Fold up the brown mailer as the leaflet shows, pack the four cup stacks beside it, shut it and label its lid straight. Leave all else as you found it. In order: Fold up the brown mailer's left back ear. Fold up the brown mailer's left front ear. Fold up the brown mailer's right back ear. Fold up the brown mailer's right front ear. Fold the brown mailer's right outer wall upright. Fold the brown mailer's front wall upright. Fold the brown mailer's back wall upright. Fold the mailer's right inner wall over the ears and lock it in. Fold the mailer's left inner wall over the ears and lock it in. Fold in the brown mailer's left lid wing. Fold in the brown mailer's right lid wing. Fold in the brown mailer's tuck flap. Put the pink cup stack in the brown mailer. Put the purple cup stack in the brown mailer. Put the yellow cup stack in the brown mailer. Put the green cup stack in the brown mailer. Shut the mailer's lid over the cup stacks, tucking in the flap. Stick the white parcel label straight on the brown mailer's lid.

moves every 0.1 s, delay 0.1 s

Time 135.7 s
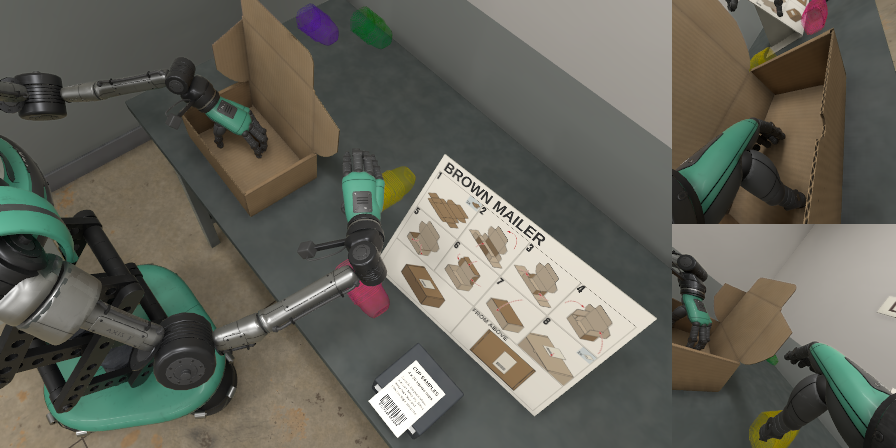C561 R510704386499575566498434575096t515488623i521605625m504606625r487607622l473601604e441701303 L446739435502600500403502524085t515503624i521403626m504403625r488403622l473406607e340707445

hold
R500500500
hold
R499500499
Lm501500501
R500500500
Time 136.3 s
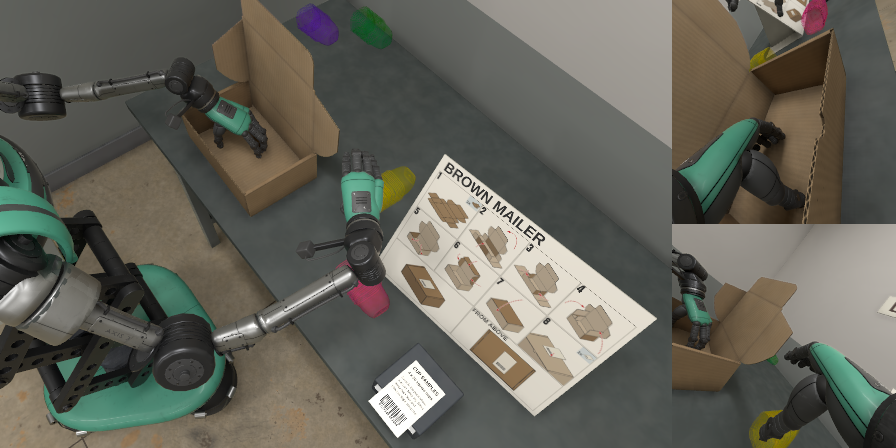C561 R510704386499575566498434575096t515488623i521605625m504606625r487607622l473601604e441701302 L446739435502600500403502524085t515503624i521403626m504403625r488403622l473406607e340707445

Lt501500500
hold
L499504500
L499507500
L499509500
L499511500
L498512500t500499500m500499501
hold
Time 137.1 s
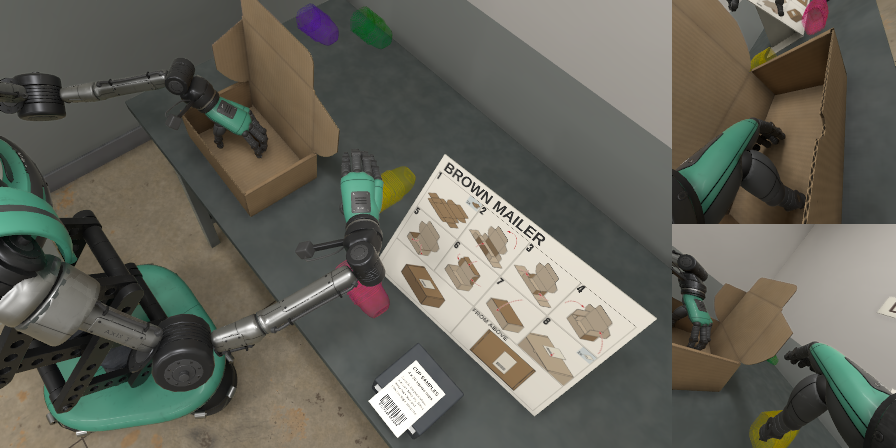C561 R510704385499575566498434575096t515488623i521605625m504606625r487607622l473602604e441701302 L446739436502600500403502524086t515505624i521403626m504404625r488403622l473406607e340707445

hold
L498513500t500498501
Lm500498501
L498514501t500497501
hold
L497514501t500496501m500496502
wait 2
R506498518501500501500 Lt500496500m500496501
